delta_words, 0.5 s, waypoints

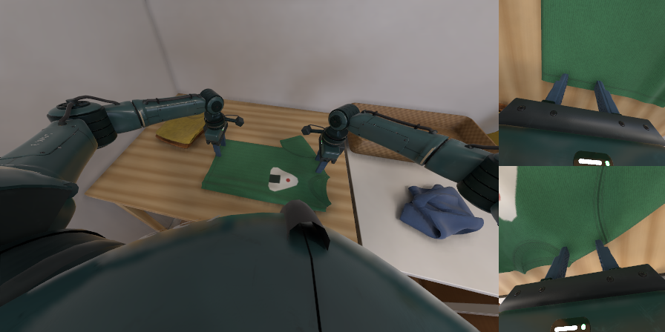R 263 495 388, 0 100 -1, 22 1 98, 50. L -117 495 469, 0 100 0, -21 0 -98, 50. Base. Head 14 53. Camera 1275, 0 79 61, 100 0 0

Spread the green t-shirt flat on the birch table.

R down 4 L down 4
